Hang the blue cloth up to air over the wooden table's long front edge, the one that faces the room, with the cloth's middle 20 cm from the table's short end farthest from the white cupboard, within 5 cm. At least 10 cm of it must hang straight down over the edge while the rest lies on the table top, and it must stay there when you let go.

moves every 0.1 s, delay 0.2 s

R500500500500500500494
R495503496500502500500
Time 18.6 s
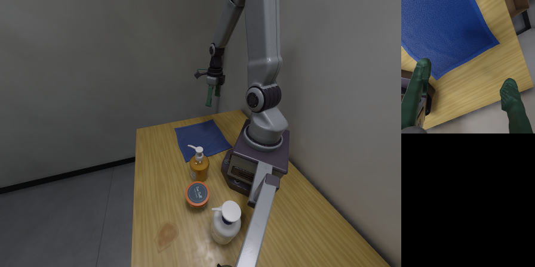C544 R517587406500600500546500589100

R486507490500506500487
R477512483500510500500
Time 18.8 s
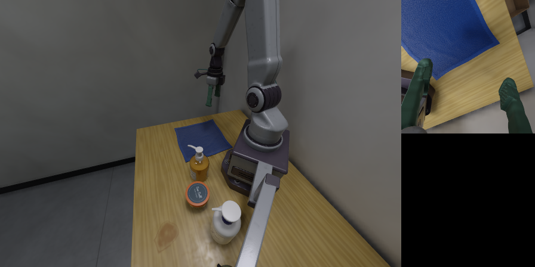C544 R516587405500600500547500588094

R469517477500514500487
R465521474500516500500
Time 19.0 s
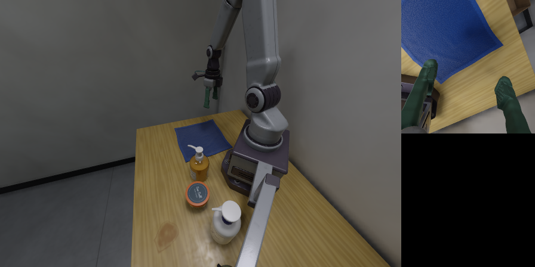C544 R511590402500600500553500585084

R463524473500517501486
R463527473500517501500
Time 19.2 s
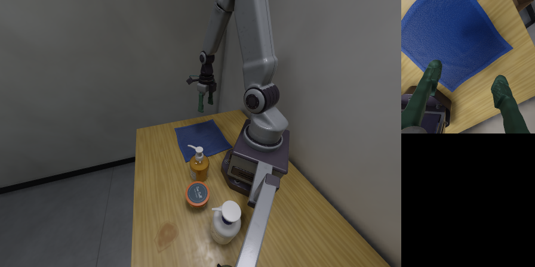C544 R504594396501600500563499577072

R465529474499517500486
R467533476499518501500
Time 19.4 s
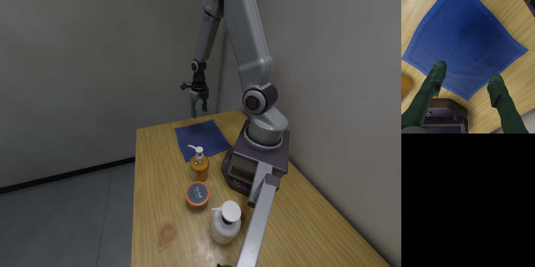C544 R495600390501600501573499568060

R469538477500518501500
R475539482500517501500
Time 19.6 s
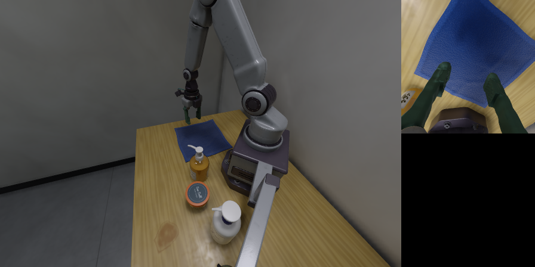C544 R490605386501600500579499561048

R483537488500515501500
R490532493500512501500
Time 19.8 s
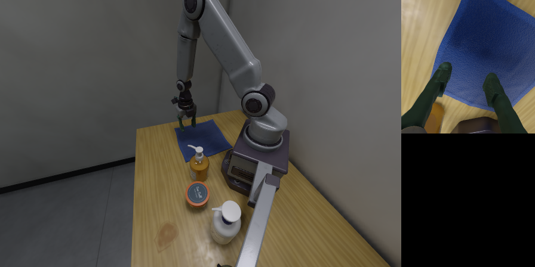C544 R483614382501600500587499550048

R495524496500508501500
R498514499500505500500
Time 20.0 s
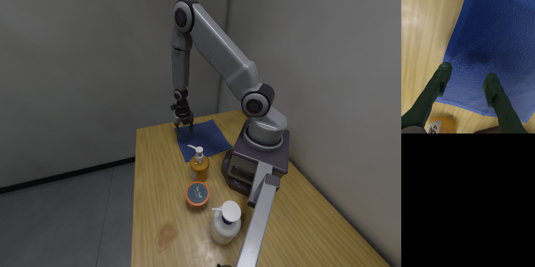C544 R480622379500600500592500540048

R500506500
hold
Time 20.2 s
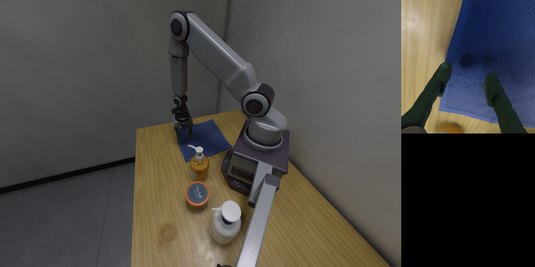C544 R479627379500600500594500535048

hold
hold
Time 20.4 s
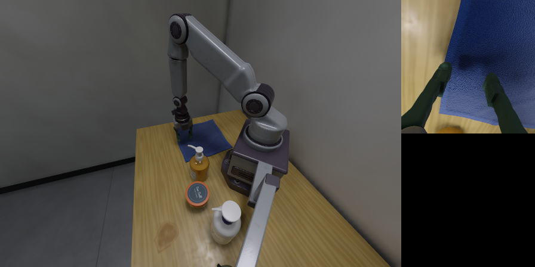C544 R479627379500600500594500534048

R499504501
R498512503
R499516503
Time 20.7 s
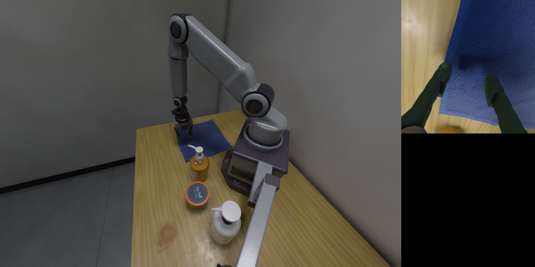C544 R479628379500600500594500534048

R500515502
R500511501500500501500
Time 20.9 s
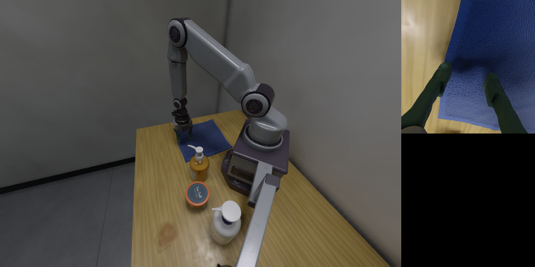C544 R479632380500600500594500534048

R500508500
R500505500
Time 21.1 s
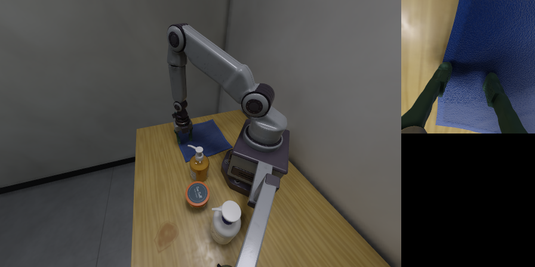C544 R479634380500600500594500534048

hold
hold
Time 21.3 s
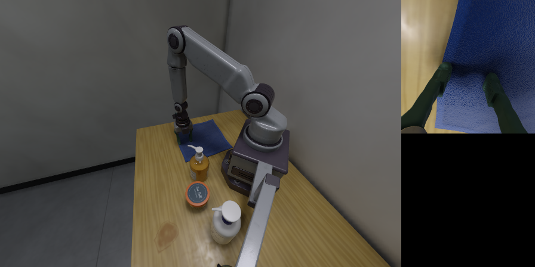C544 R479635380500600500594500534048

R500503500500500500485
R500502500
R499502499500500500490
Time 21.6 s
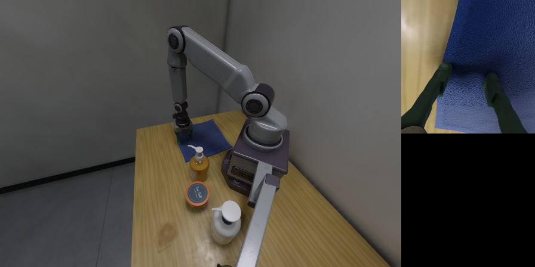C544 R479635380500600500594500534048

R499502499499500500490
R499502499499500500490
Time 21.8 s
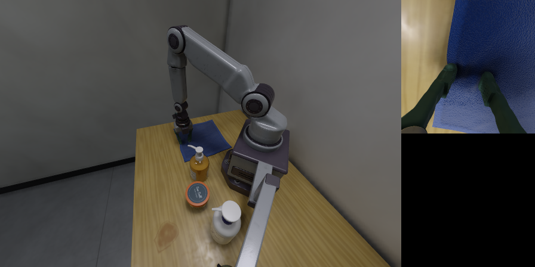C544 R479635380499600500594500534033

R499502499500500500490
R499501499500500500490
